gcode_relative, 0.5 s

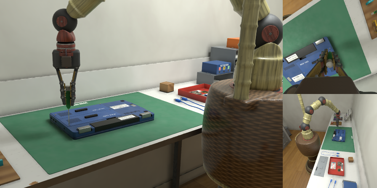R 465 517 134, 1 0 -100, 44 90 0, 13. Base. Camera -498 965 448, 74 -61 -27, -63 -78 2

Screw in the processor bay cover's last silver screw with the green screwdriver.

G91 G1 X0.2 Y1.3 Z-0.8 A0.0 B0.1 C-33.8 S1.2
